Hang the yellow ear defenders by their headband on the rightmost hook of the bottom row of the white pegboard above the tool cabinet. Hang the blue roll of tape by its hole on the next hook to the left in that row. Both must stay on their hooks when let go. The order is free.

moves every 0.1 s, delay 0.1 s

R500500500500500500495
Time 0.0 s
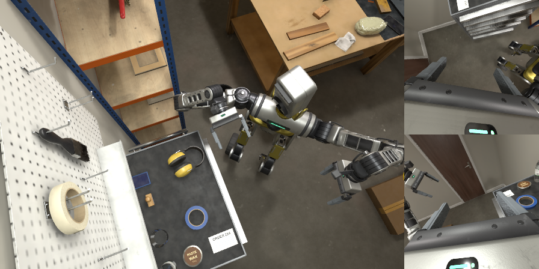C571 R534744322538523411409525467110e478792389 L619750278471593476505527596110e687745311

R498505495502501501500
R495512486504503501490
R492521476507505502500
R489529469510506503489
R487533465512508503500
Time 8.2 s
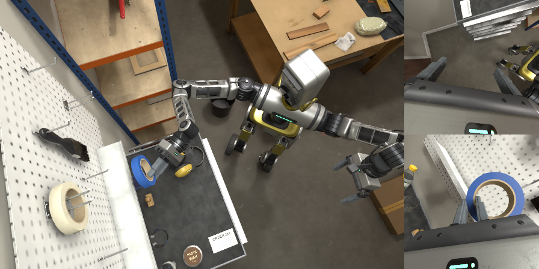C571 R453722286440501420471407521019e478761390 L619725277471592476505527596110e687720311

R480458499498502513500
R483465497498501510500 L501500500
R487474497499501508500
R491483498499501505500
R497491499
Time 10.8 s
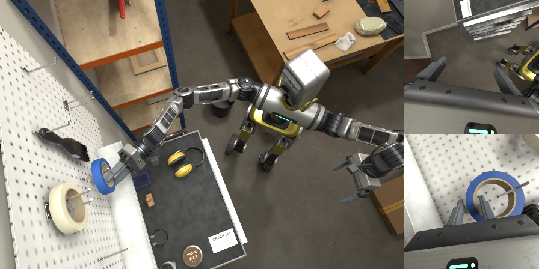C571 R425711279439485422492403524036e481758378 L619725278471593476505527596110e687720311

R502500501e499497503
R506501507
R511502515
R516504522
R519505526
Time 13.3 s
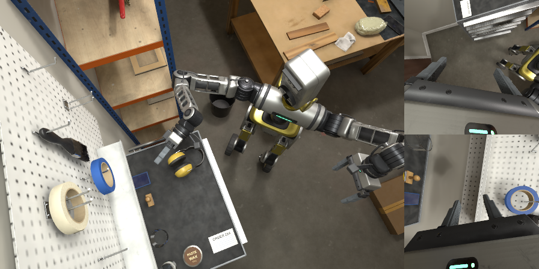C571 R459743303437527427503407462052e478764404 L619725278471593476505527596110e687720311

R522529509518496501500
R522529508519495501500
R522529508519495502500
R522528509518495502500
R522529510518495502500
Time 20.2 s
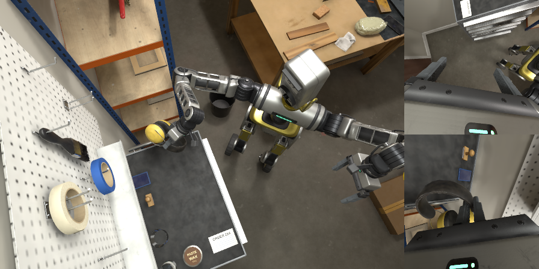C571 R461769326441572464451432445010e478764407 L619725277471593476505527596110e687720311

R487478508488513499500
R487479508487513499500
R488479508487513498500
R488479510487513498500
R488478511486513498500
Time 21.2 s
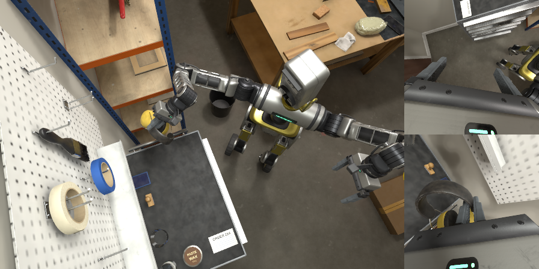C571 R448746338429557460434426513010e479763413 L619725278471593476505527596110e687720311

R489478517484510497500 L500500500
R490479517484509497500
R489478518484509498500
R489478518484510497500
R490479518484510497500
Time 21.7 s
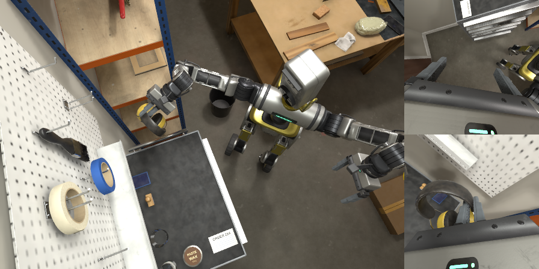C571 R441733349423548457436441549010e480764417 L619725278471592476505527596110e687720311

R489478517484509497500
R487476516484509497500
R485475514484509497500
R484473512483508497500
R482471510483508497500
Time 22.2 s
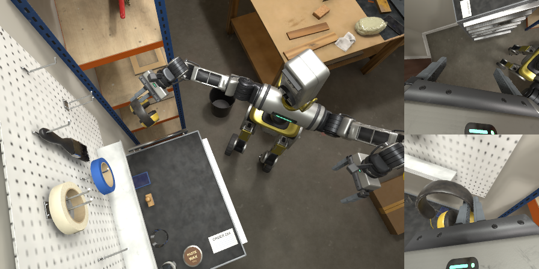C571 R434720357419539456443464574010e480762416 L619725278471593476505527596110e687720311

R480470509483508497500
R478469506483507497500e500485488
R476468505483507497500e501482487
R478470503485506497500
R481474502487505498500
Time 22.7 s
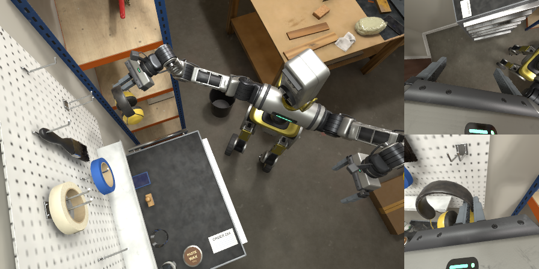C571 R422704361415531457452493588010e480754409 L619725278471592476505527596110e687720311

R486480501490503499500
R491486501493502499500
R496493501
R499497500
hold
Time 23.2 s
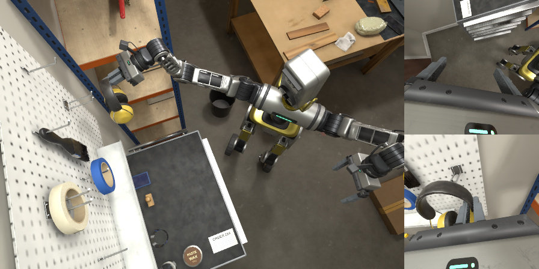C571 R417697361414528457456502590010e481749405 L619725278471592476505527596110e687720311

R501499500499500500500
R501500500
hold
R499500499
R491499497
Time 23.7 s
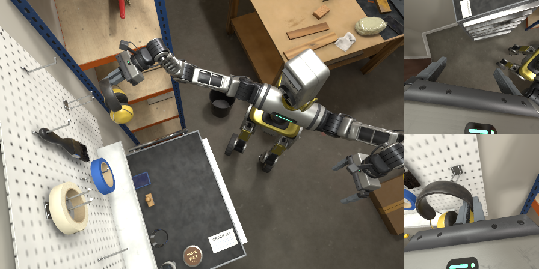C571 R417697361414527456456503590010e481750405 L619725278471593476505527596110e687720311

R482499494
R476500491
R473500490499500501500
R473500490
R474502491
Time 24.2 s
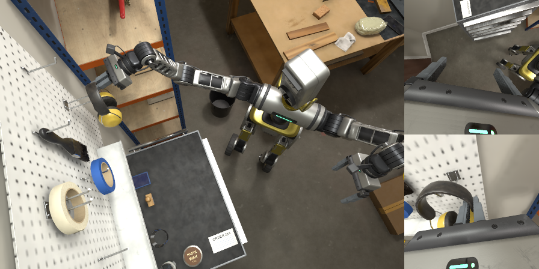C571 R404698357414527456455503589010e482746399 L619725278471592476505527596110e687720311

R481507493
R487511495
R493513498
R498512500
R501507500
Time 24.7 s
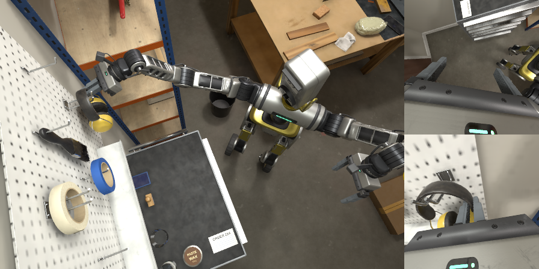C571 R397703355414526457456503590010e481748399 L619725278471592476505527596110e687720311

hold
hold
hold
R500501500501500500520
hold
hold
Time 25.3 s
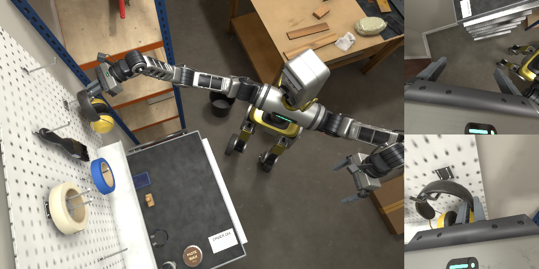C571 R398704355414527456456504590026e481748399 L619725278471592476505527596110e687720311

hold
R504499502
R512496506
R521493512500500500504
R529491517
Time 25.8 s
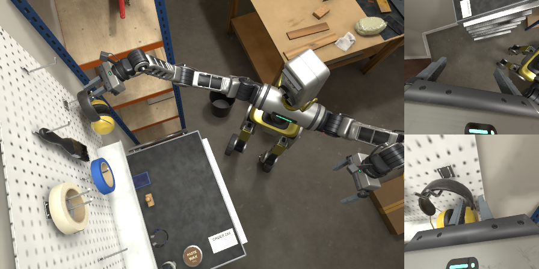C571 R403703357414526457456503590034e481750402 L619725277471593476505527596110e687720311

R533492521500500500522
R533494525
R529497526500500499523
R524499524
R518500519500499500510
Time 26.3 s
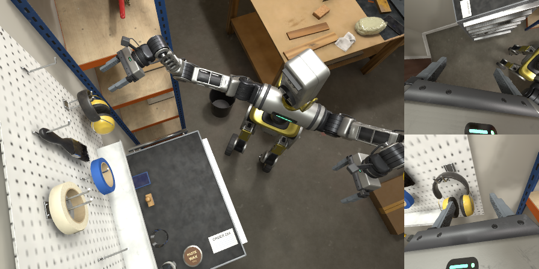C571 R419700370414526457456503590080e481754411 L619725278471593476505527596110e687720311

R512500513
R507500508
hold
hold
hold
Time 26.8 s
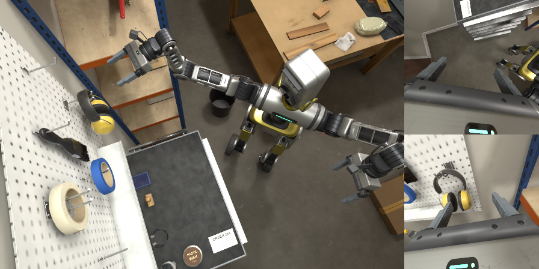C571 R423700373414526456455503589090e481755413 L619725278471592476505527596110e687720311

R500500500
hold
hold
hold
hold
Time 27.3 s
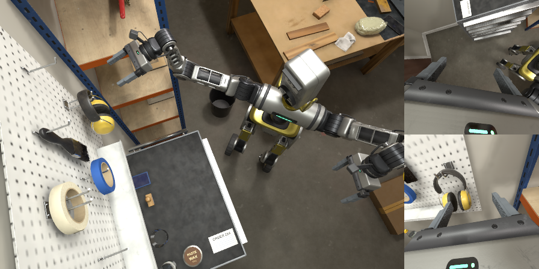C571 R423700373414526456455503589090e481755413 L619725278471592476505527596110e687720311

hold
hold
hold
hold
hold
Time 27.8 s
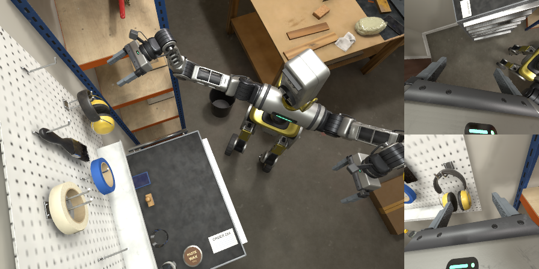C571 R423700373414526456455503589090e481755413 L619725278471592476505527596110e687720311

done
